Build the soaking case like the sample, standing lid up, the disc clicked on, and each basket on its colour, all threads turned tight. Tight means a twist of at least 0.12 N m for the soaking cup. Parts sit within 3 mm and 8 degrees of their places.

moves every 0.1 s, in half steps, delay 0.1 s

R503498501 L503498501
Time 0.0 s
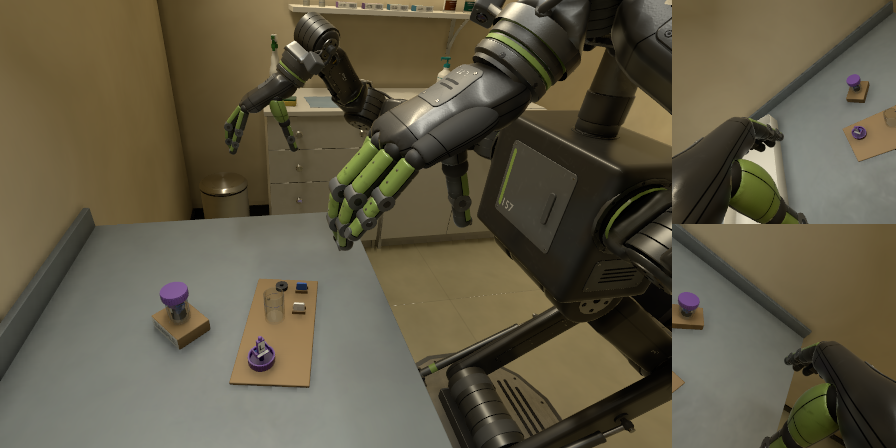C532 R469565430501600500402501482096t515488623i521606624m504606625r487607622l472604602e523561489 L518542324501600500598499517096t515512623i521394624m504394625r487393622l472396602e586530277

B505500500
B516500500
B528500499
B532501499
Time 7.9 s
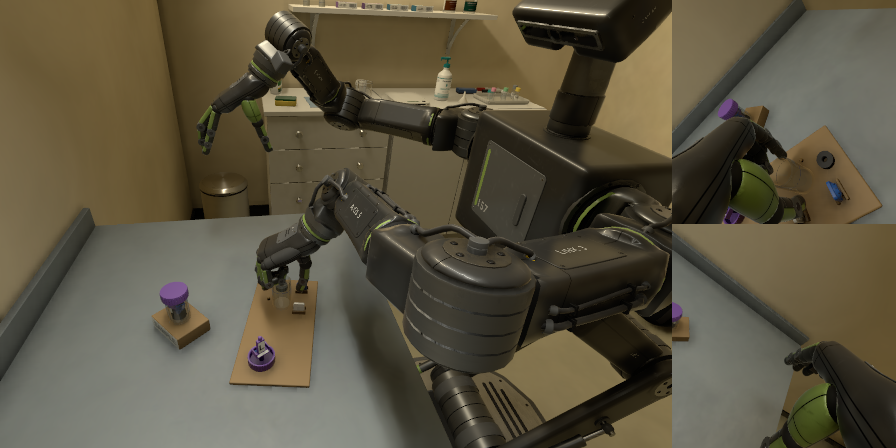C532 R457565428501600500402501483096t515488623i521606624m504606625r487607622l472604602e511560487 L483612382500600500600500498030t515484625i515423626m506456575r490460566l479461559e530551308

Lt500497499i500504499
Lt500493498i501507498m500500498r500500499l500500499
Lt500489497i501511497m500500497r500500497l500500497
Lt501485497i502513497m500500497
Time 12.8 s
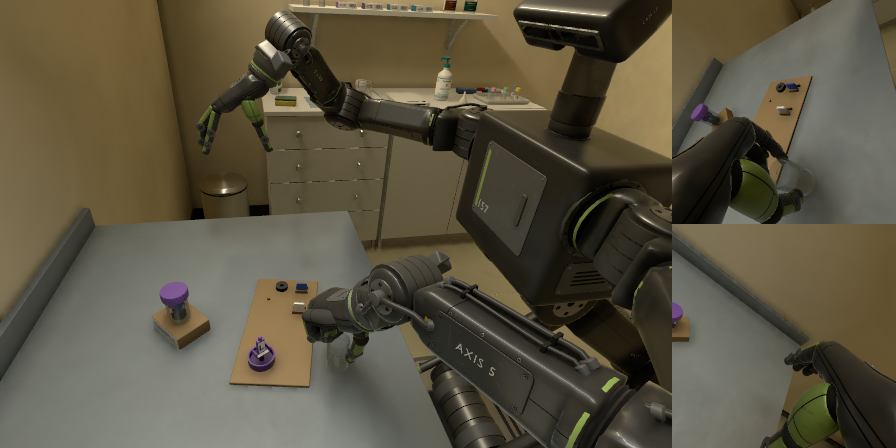C532 R457565428501600500402501483096t515488623i521606624m504606625r487607622l472604602e511561487 L508614350500600500568500427020t516477624i515429625m507455563r490458556l478458551e568557270

Lm500500506r500501506l500501503
Lt499504500m500500506l501503504
Lm500500506l501501505
L503486501m500501505r500500502
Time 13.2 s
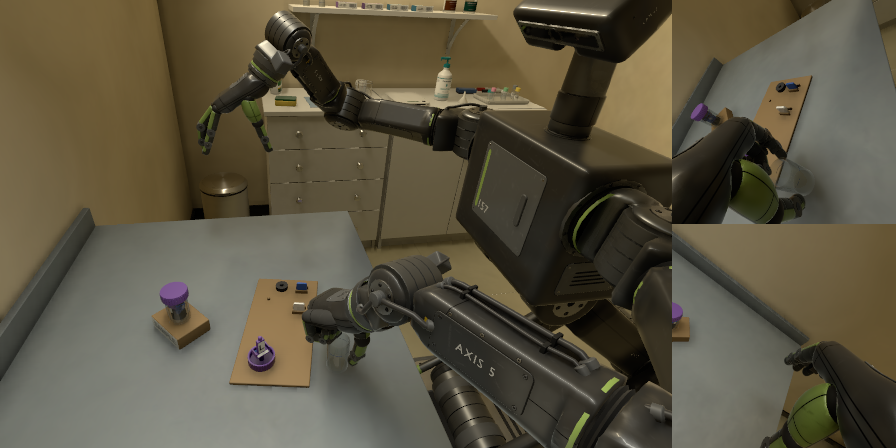C532 R457565428501600500402501482096t515488623i521606624m504606625r487607622l472604602e511561487 L508614350500600500568500427029t515483624i515423625m507456569r490459562l479461555e568557270

L501470502t500497500i500502500r500500504l500500504
L495456517500492500500t500495500i500505500
L487448536500480500500m500500501
L477456561498466501500t500496500i500504500
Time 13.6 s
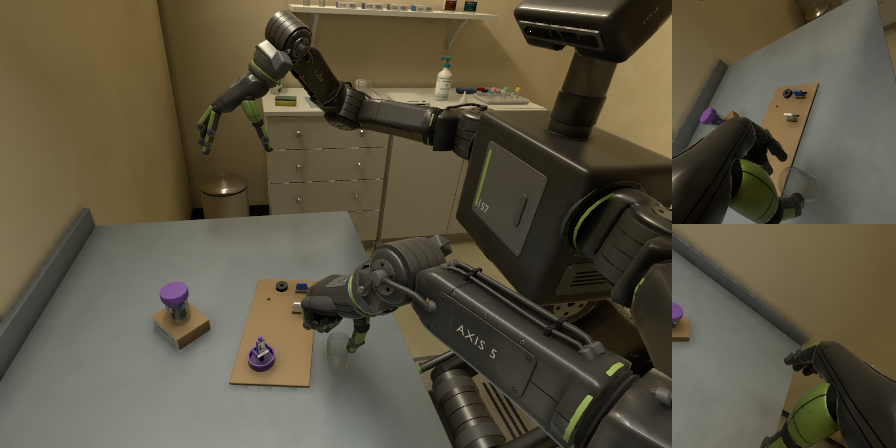C532 R457565428501600500402501483096t515488623i521606624m504606625r487607622l472604602e511561487 L507608352500600500571500430024t515480624i515426625m507457574r490459566l479461560e567555271

L469476581498456501500t500497500i500504500
L465490593500448500500t500497500e397472581
L464496596500444500500i500503500l500500499e395474599
L465500593500444500500t500501500i500501500e402480613
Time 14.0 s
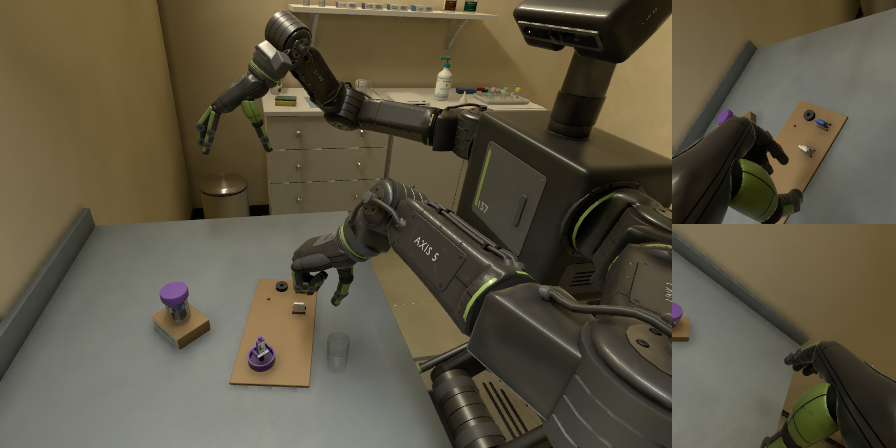C532 R457565428501600500402501483096t515488623i521606624m504606625r487607622l472604602e511561487 L500604369501600499590499457019t515477624i515430625m507457574r490459566l479461560e549549283

L465502593501446502500t500498500i500503500e413488620
L470516578501456502500t500500501i500499500e433500611
L479532560501468502500t500497500i500503500
L489540534500480500500t499500500i500499500l501500501
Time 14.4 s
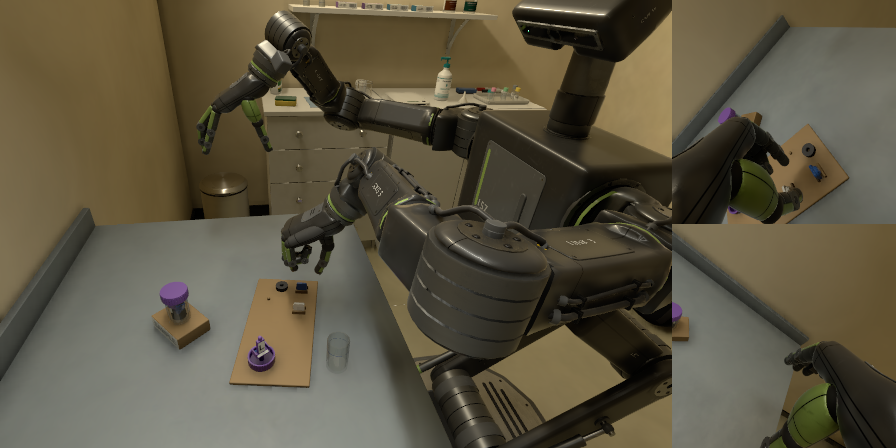C532 R457565428501600500402501483096t515488623i521606624m504606625r487607622l472604602e511560487 L492606388501600499600499492017t515476625i515432625m507456574r490459566l478461559e531546307

L496534512
L500518500t500501500
hold
hold
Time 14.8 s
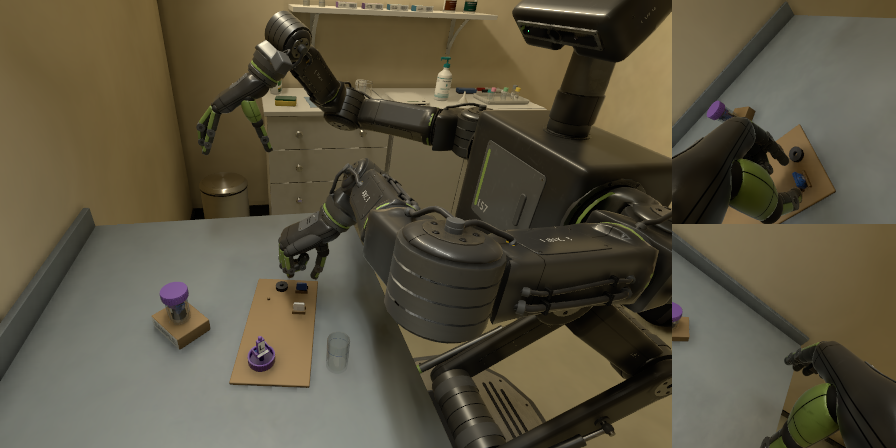C532 R457565428501600500402501483096t515488623i521606624m504606625r487607622l472604602e511560487 L491612391501600499600499498017t515476624i515431625m507456574r490459566l479461560e527550315

L502498499
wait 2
L503498497
L502498495
hold
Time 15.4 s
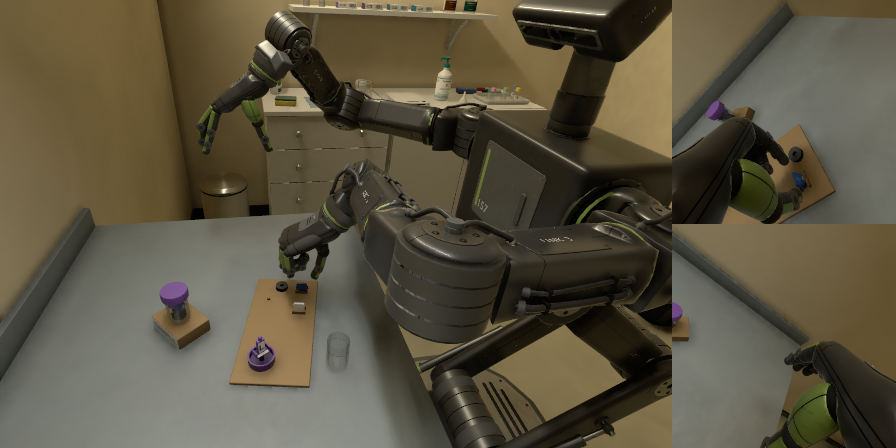C532 R457565428501600500402501483096t515488623i521606624m504606625r487607622l472604602e511560487 L491612391501600499600499498017t515476624i515431625m507456574r490459566l479461560e527551314

hold
L504512499500498500500
L504524499
L502526499503498501500
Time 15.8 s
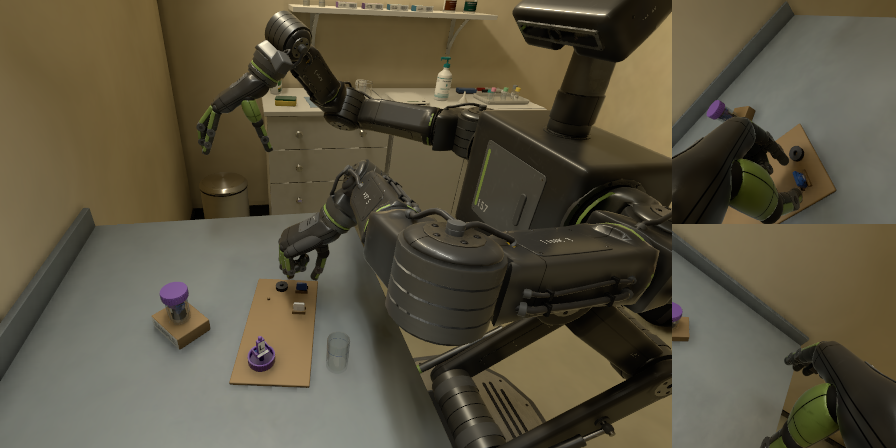C532 R457565428501600500402501483096t515488623i521606624m504606625r487607622l472604602e511560487 L491613390501600499600499498017t515476624i515431625m507456574r490459566l479461560e527551314

L502520499
L503512497
hold
hold
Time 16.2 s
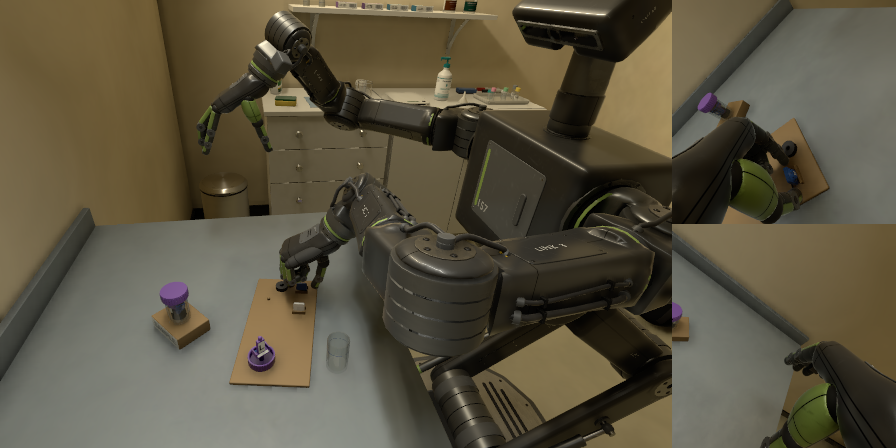C532 R457565428501600500402501483096t515488623i521606624m504606625r487607622l472604602e511560487 L491618390500600500600500499017t515476624i515431625m507456574r490459566l479461560e527555314

Lt500494500i500505500
Lt500488500i500511500
Lt500491500i500509500
Lt500495499i500505499m500500499r500500499l500500499
